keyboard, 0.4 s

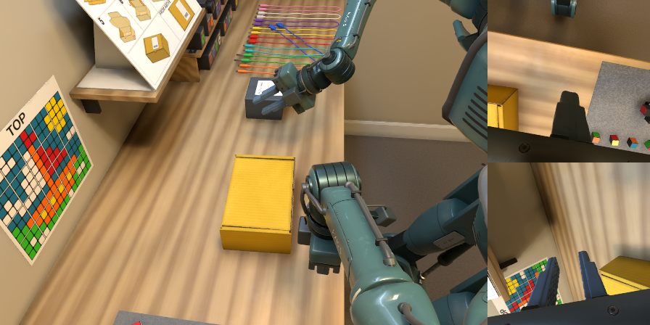R 8 601 829, -80 57 18, 56 82 -13, 26. L 98 631 388, 1 100 0, -21 1 -98, 0. Base. Camera 1553, -4 69 72, 100 6 0

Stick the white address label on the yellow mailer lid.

B -34 -50 -6.7
